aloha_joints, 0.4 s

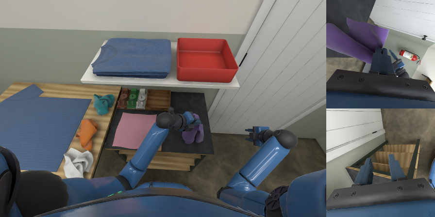R joints 45 3 117 20 -98 -128, 434 -460 111, 48 0 -88, -88 0 -48, 38. L joints -35 6 117 25 -73 -116, 452 -158 198, 35 -75 -57, 24 -51 82, 2. Torso joints 619. Head 3 54. Camera 103 4 794, 58 3 -81, 5 -100 0
[-0.615, 0.097, 2.043, 0.440, -1.269, -2.021, 0.03, 0.777, 0.045, 2.044, 0.343, -1.710, -2.237, 0.41, 0.619, 0.051, 0.950]

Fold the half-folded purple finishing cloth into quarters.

[-0.559, 0.137, 1.937, 0.457, -1.290, -2.090, 0.00, 0.777, 0.045, 2.044, 0.343, -1.710, -2.237, 0.41, 0.619, 0.053, 0.949]
